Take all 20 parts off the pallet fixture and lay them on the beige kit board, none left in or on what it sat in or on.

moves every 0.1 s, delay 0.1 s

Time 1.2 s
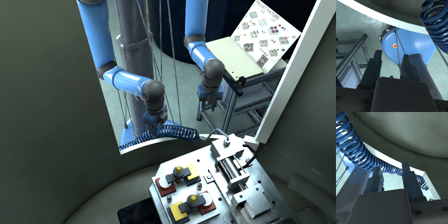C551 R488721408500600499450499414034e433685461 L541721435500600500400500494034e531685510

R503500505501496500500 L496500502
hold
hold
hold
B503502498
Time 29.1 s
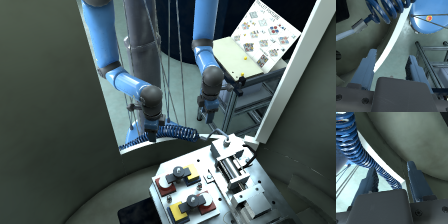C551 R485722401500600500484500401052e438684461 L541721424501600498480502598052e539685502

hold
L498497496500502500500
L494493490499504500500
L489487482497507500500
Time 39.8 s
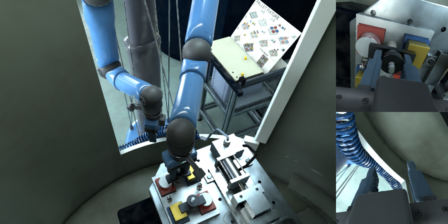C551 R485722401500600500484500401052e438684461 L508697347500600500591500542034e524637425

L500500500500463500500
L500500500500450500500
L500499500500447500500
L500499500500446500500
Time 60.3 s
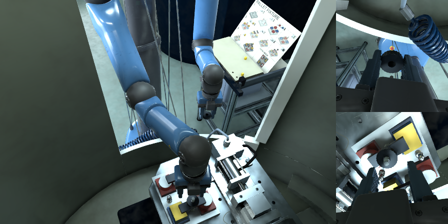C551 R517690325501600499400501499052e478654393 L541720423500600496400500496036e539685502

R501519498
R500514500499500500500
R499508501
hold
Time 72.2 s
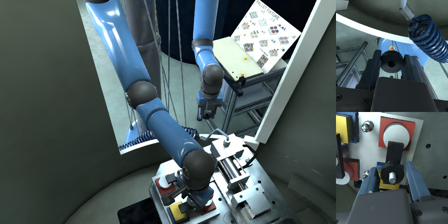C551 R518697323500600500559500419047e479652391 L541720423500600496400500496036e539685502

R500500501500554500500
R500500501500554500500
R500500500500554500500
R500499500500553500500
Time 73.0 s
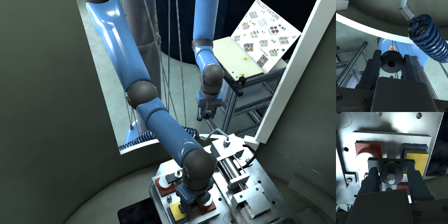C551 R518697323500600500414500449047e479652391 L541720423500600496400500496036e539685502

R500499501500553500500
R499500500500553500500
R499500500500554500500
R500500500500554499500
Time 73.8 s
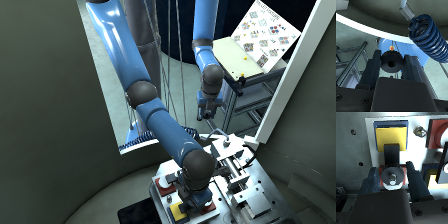C551 R518697323500600500457500590047e479652391 L541720423500600496400500496036e539685502

R500500501500554500500
R500499500500553500500
R500500500500539500500
R500500500500517500500
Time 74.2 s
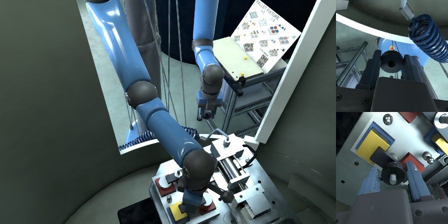C551 R518697323500600500535500594047e479652391 L541720423500600496400500496036e539685502

R499500501500504500500
hold
R500499500500500500478
hold
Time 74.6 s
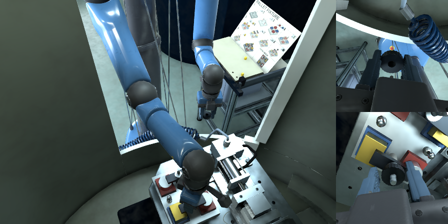C551 R517697323500600500543500591047e479652392 L541720423500600496400500496036e539685502

hold
hold
hold
hold
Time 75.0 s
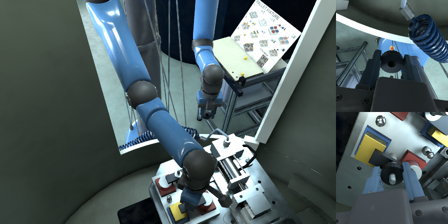C551 R518697323500600500542500591035e479652391 L541720423500600496400500496036e539685502

R499500499499499500500
R499500499499485500500
R499500499499463500500
R499500499499450500500
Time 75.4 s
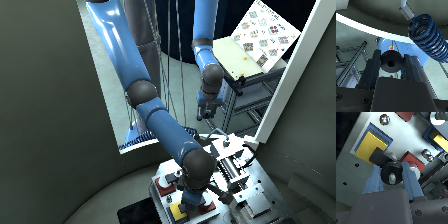C551 R518697323500600500526500597035e479652391 L541720423500600496400500496036e539685502

R500500500500447500500
R500500500500446500500
R499500500500446500500
R499500500500446500500
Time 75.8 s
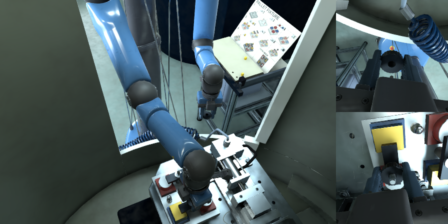C551 R518697323500600500447500585035e479652391 L541720423500600496400500496036e539685502

R499500500500446500500
R499500500500446500500
R499500501500446500500
R499500501500446500500
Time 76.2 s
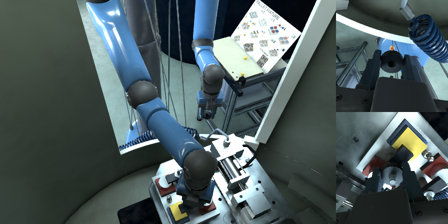C551 R518697323500600500402500518035e479652391 L541720423500600496400500496036e539685502

R499500501500446500500
R498500501500446500500
R498500501500446500500
R498500501500446500500
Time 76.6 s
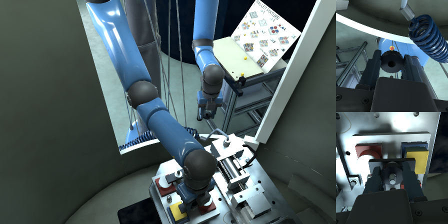C551 R518696323500600500421500439035e479652391 L541720423500600496400500496036e539685502

R498500501500446500500
R498500500500446500500
R498500500500446500500
R497500500500447500500
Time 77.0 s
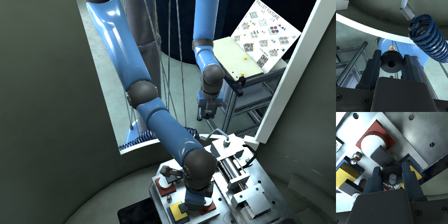C551 R518696323500600500492500400035e479652391 L541720423500600496400500496036e539685502

R497500500500446500500
R497500500500446500500
R498500499500446501500
R498500499500446501500
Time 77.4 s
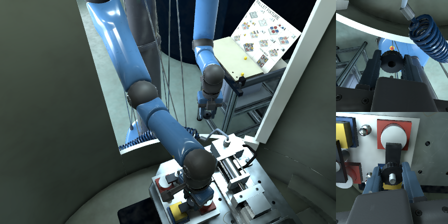C551 R518696323500600500568500427035e479652392 L541720423500600496400500496036e539685502

R498500499500447500500
R498500499500446500500
R498500499500446501514
R498500499500461500512
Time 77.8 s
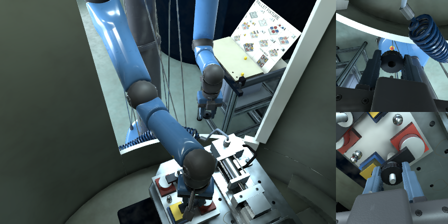C551 R518696323500600500600500501035e479652392 L541720423500600496400500496036e539685502

R498500499500483500500
hold
hold
R500499500500515500500
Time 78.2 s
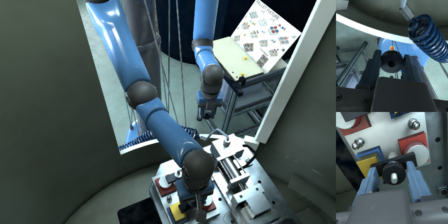C551 R517697323500600500597500526047e479652391 L540720423500600496400500496036e539685502

R501499501500537500500
R501499501500550500500
R500500500500553500500
R499500500500554500500
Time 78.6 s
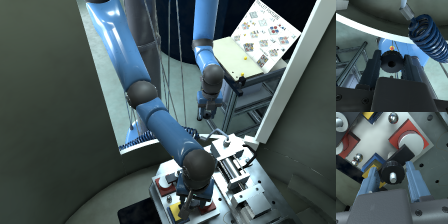C551 R518696323500600500595500469047e479652391 L541720423500600496400500496036e539685502

R499500500500554500500
R500500500500554500500
R500499500500554500500
R500499501500553500500
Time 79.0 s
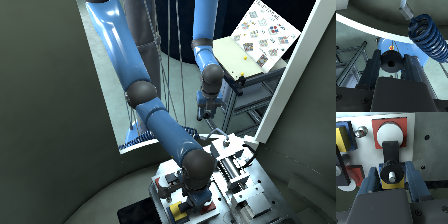C551 R517696323500600500541500409047e479652391 L541720423500600496400500496036e539685502

R500499501500554500500
R500500500500554500500
R500500500500553500500
R500500500500553500500
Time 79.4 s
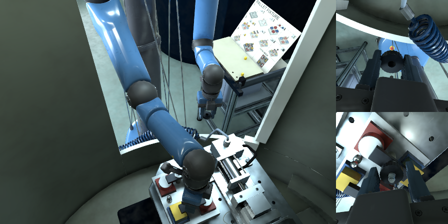C551 R518696323500600500451500413047e479652391 L541720423500600496400500496036e539685502

R500499500500554500500
R500499500500554500500
R500500501500554500500
R500500501500554499500
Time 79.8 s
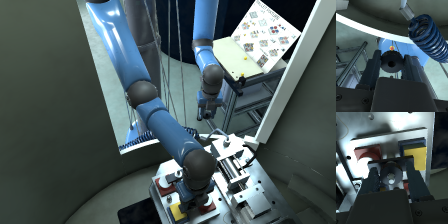C551 R518696323500600500405500468047e479652391 L541720423500600496400500496036e539685502

R500500500500554499500
R499499500500554500500
R499499500500554500500
R500500500500554500500
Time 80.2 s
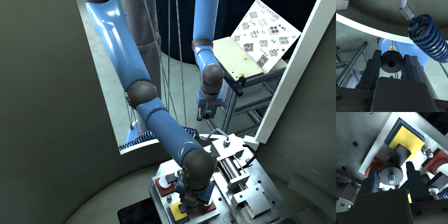C551 R517696323500600500418500557047e479652391 L541720423500600496400500496036e539685502

R500500501500554500500
R500499501500553500500
R500500500500553500500
R500500500500554500500
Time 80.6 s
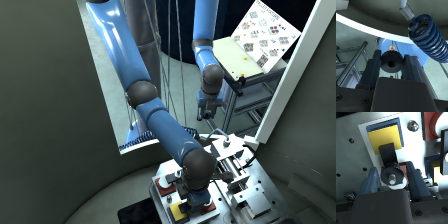C551 R518696323500600500476500597047e479652391 L541720423500600496400500496036e539685502

R500499500500554500500
R500499500500539500500
R500500500499517500500
hold
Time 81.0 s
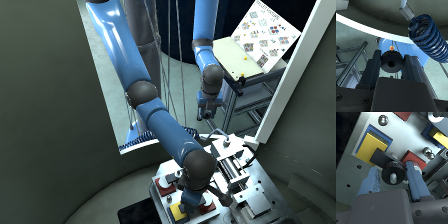C551 R518696323500600500541500591047e479652391 L541720423500600496400500496036e539685502

R500500501500500500500
R500499501500500500478
hold
hold
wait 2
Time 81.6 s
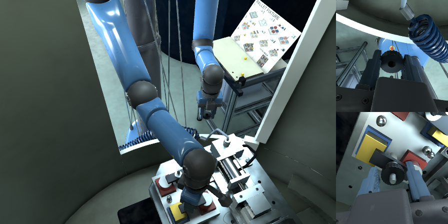C551 R518696323500600500542500591041e479652392 L541720423500600496400500496036e539685502

hold
hold
R499500499500485500500
R499500499500463500500
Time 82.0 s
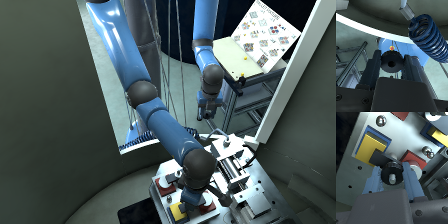C551 R518696323500600500539500592036e479652392 L541720423500600496400500496036e539685502

R499500499500451500500
R500500500500448500500
R500500500500448500500
R500500500500447500500
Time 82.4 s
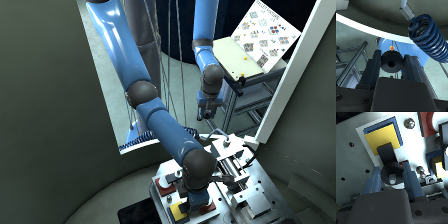C551 R518696323500600500467500594036e479652392 L541720423500600496400500496036e539685502

R499500500500447500500
R499500500500447500500
R499500501500447500500
R499500501500447500500
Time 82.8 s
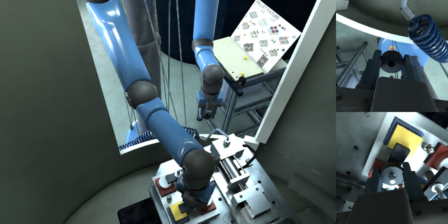C551 R518696323500600500409500541036e479652391 L541720423500600496400500496036e539685502

R499500501500447501500
R499500501500447501500
R498500501500447500500
R498500500500447500500
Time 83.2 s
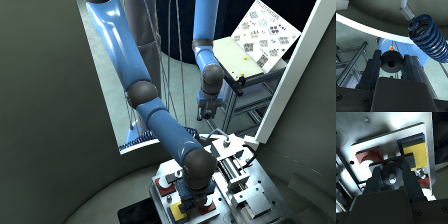C551 R518696323500600500408500461035e479652391 L541720423500600496400500496036e539685502

R498500500500447500500
R498500500500447500500
R498500500500447501500
R498500500500447501500
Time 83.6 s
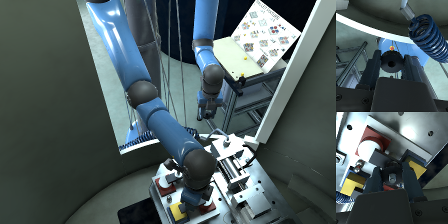C551 R518696323500600500466500406035e479652391 L541720423500600496400500496036e539685502

R498500500500447500500
R498500500500447500500
R498500500500447501500
R498500500500448500500
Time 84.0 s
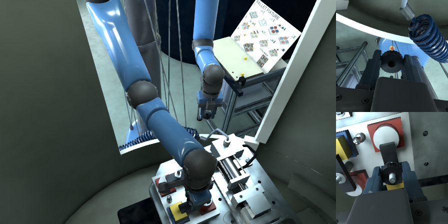C551 R518696323500600500545500411035e479652391 L541720423500600496400500496036e539685502

R498500499500447500500
R498500499499447500500
R498500500499447500500
R498499500500448500500
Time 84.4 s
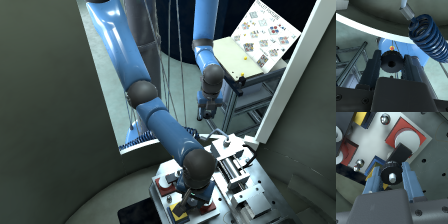C551 R518696323500600500596500472035e479652391 L541720423500600496400500496036e539685502

R499498499500462501500
R499496499500483500500
R499495500
hold
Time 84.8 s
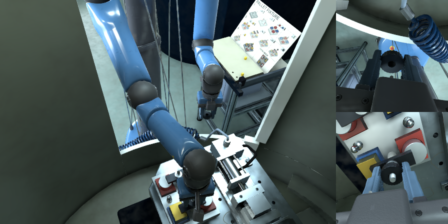C551 R518695323500600501599499517035e479652391 L541720423500600496400500496036e539685502

hold
R499497499
R499493499
R499487500
R499477499498501500500
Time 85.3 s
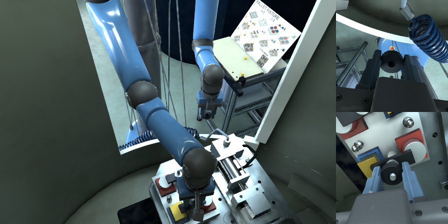C551 R518694323500600501599500517035e479651391 L541720423500600496400500496036e539685502

R499470500496501499500
R496475505492501496500
R493486514489502493500
R489493525488504492500
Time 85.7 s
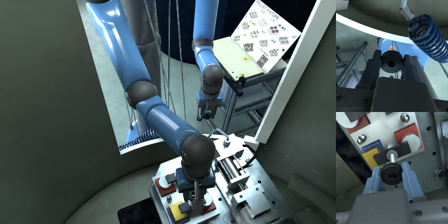C551 R517683324505599491599497515035e477658396 L541720423500600496400500496036e539685502

R485496534488506492500
R481498541489507491500
R479500545491507492500
R478503546494507493500
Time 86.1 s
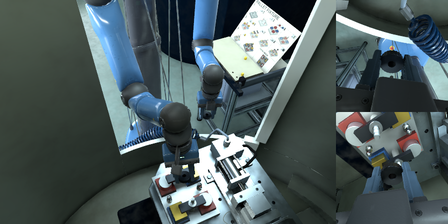C551 R511682337515595474599487509035e469671410 L541720423500600496400500496036e539685502

R478507546497507494500
R478513545500507496500
R478520544504507499500
R478527542507507501500
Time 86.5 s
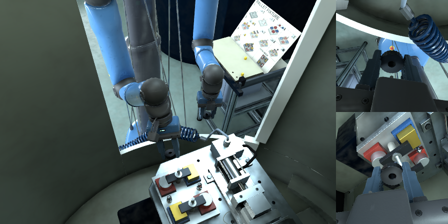C551 R501685358520592466598479499035e458681431 L541720423500600496400500496036e539685502

R478532540509507502500
R478535538510507503500
R478536537511507504500
R478536537512508505500
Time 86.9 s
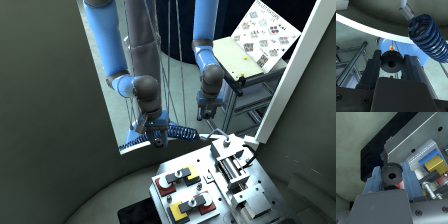C551 R491698376514596476597482486035e448685448 L541720423500600496400500496036e539685502

R479535537512508506500
R481530533511506506500
R484525528509505505500
R489518520506504504500
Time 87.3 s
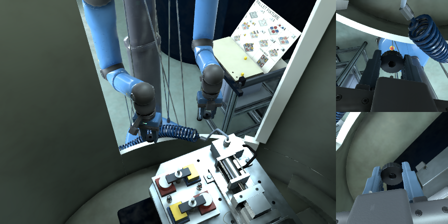C551 R482714391504600492596494473035e440685460 L541720423500600496400500496036e539685502

R493511512504502502500
R497504505502501501500
hold
hold
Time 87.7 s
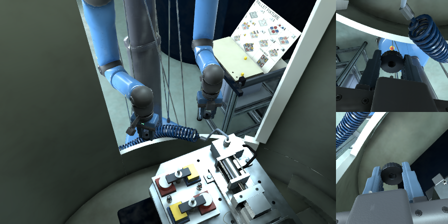C551 R478719398500600498595499469035e438684464 L541720423500600496400500496036e539685502

hold
B500502506
B499506519
B498510532
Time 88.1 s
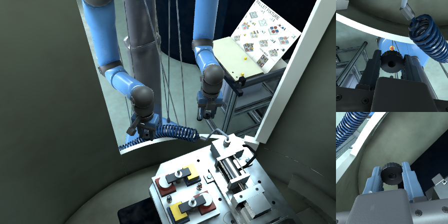C551 R479719397500600499595499469035e439684463 L541720424500600496400500495036e540685502

R502499502 B497513544
B496516555
B496519564
B495521569
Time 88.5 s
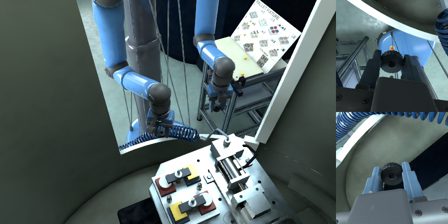C551 R496719402501600499598499482035e447684462 L554720436501600497402500482036e543685513

B495521572
B495521571
B495520568
B496518562
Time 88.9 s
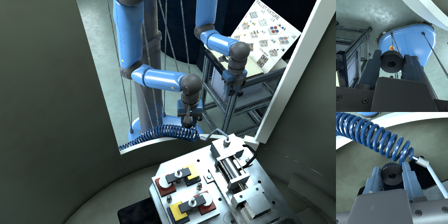C551 R524719414501600499600499504035e463684462 L573720460501600497408500461036e544685533

B497516554
B497513543
B498509529
B499504516
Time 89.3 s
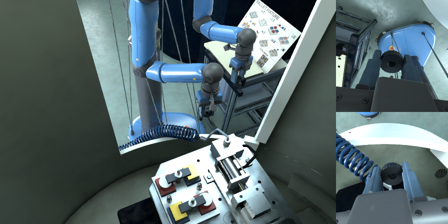C551 R542719427501600499598500521035e474684464 L583720481502600497416500446036e543685548

B500502508
B500504513
B501508525
B501511538
